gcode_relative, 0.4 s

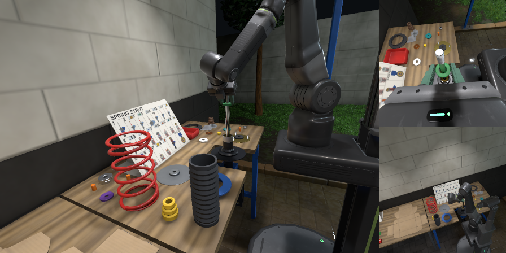R 381 18 273, 2 -71 -70, -100 -3 0, 39. Base. Camera 128 794 418, 49 -82 -30, -87 -49 -8

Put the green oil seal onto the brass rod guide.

G91 G1 X0.1 Y0.4 Z-84.5 A0.0 B0.0 C0.0 S36.9
